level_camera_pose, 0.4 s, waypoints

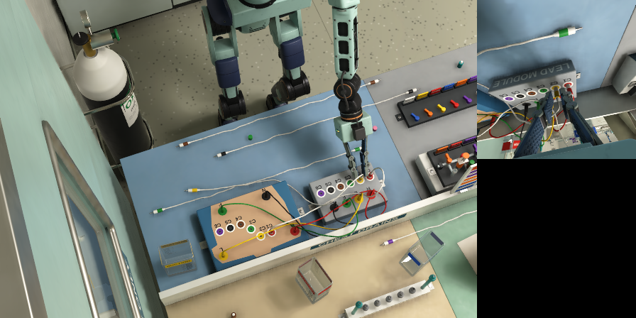R 319 1911 766, 19 77 -61, 94 3 33, 19. Base. Camera 2838, -2 92 39, 100 2 0
R580978442519577439594503533019 B500500500

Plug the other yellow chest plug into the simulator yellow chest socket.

R576971446517580443593507537028
